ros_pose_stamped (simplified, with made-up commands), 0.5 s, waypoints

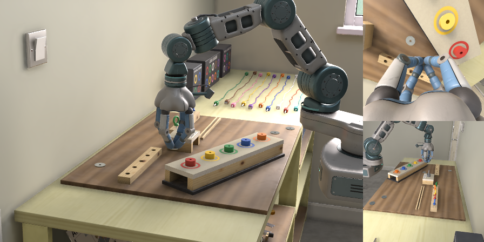R 572 151 105, 1 -1 -100, 27 96 0, 10, tips 0 -14 158, 15 0 158, 0 15 158, -14 0 157. Base. Camera 112 1625 614, 27 -92 -28, -96 -29 3
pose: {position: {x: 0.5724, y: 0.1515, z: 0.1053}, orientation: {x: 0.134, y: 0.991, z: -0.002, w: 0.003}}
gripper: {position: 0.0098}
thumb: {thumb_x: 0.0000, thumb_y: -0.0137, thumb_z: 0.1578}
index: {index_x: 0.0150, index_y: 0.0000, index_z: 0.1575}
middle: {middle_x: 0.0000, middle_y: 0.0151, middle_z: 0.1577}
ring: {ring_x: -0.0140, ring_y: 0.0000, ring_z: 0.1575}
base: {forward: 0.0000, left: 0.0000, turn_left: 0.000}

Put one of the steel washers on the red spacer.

pose: {position: {x: 0.5056, y: 0.2170, z: 0.1171}, orientation: {x: 0.134, y: 0.991, z: -0.002, w: 0.000}}
gripper: {position: 0.0000}
thumb: {thumb_x: 0.0000, thumb_y: -0.0035, thumb_z: 0.1529}
index: {index_x: 0.0009, index_y: 0.0000, index_z: 0.1505}
middle: {middle_x: 0.0000, middle_y: 0.0008, middle_z: 0.1503}
ring: {ring_x: 0.0000, ring_y: 0.0000, ring_z: 0.1499}
base: {forward: 0.0001, left: 0.0000, turn_left: 0.000}
